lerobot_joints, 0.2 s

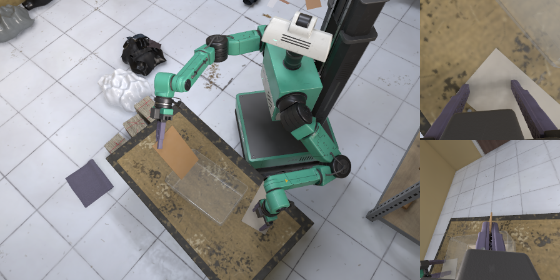R joints 95 -5 -70 55 95 -55 29, 581 228 593, 25 78 -57, 58 -59 -56, 2. L joints -50 33 58 134 61 -95 0, 237 483 323, 20 3 -98, 14 -99 0, 70. Torso joints 194. Camera 420 751 1618, -2 -45 -89, -99 12 -4
{"right_j1.pos": 95.0, "right_j2.pos": -5.2, "right_j3.pos": -69.9, "right_j4.pos": 55.4, "right_j5.pos": 95.0, "right_j6.pos": -54.8, "right_j7.pos": 28.6, "right_grip.pos": 2, "left_j1.pos": -49.5, "left_j2.pos": 32.7, "left_j3.pos": 57.9, "left_j4.pos": 133.5, "left_j5.pos": 60.6, "left_j6.pos": -95.5, "left_j7.pos": -0.4, "left_grip.pos": 88, "t1.pos": 193.6}

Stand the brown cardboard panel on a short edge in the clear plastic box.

{"right_j1.pos": 96.3, "right_j2.pos": -7.5, "right_j3.pos": -70.0, "right_j4.pos": 53.4, "right_j5.pos": 94.5, "right_j6.pos": -55.6, "right_j7.pos": 28.3, "right_grip.pos": 0, "left_j1.pos": -49.5, "left_j2.pos": 32.7, "left_j3.pos": 57.9, "left_j4.pos": 133.6, "left_j5.pos": 60.6, "left_j6.pos": -95.5, "left_j7.pos": -0.4, "left_grip.pos": 88, "t1.pos": 193.6}
